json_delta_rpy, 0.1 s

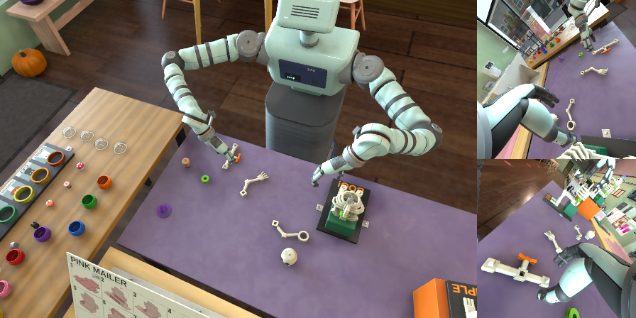R 513 -179 59, -8 2 -100, 34 94 0, 55, tips 13 6 104, 18 74 105, 3 73 105. L 570 214 222, 0 1 -100, -59 81 1, 61, tips 13 -2 105, 18 -76 106, 3 -76 105. Base. Camera 1125 230 1098, -49 -28 -82, -40 91 -7

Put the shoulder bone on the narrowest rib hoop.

{"right": {"position": {"x": 5.8, "y": -3.2, "z": -0.2}, "rotation": {"roll": 0.4, "pitch": 1.0, "yaw": -3.5}}, "left": {"position": {"x": -5.7, "y": -19.7, "z": -9.1}, "rotation": {"roll": -0.1, "pitch": 0.0, "yaw": -2.2}}}
